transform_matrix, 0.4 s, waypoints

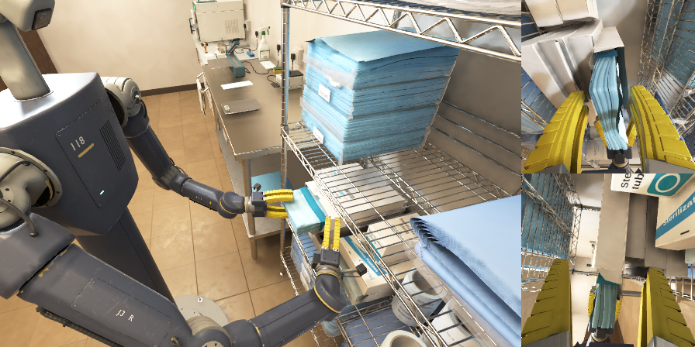R 689 69 845, 24 97 0, 0 0 -100, 110. L 571 214 835, 100 2 -4, 4 0 100, 71. Camera 489 -506 1547, -3 79 -61, 100 1 -4
right matrix: 0.971 0.004 0.239 0.689 -0.239 -0.001 0.971 0.069 0.004 -1.000 0.000 0.845; gripper: 0.110
left matrix: -0.025 0.035 0.999 0.571 1.000 0.001 0.025 0.214 0.000 0.999 -0.035 0.835; gripper: 0.071

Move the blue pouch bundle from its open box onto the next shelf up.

right matrix: 0.971 0.002 0.238 0.701 -0.238 -0.004 0.971 0.118 0.003 -1.000 -0.004 0.846; gripper: 0.080
left matrix: -0.025 0.036 0.999 0.571 1.000 0.002 0.025 0.214 -0.001 0.999 -0.036 0.835; gripper: 0.027
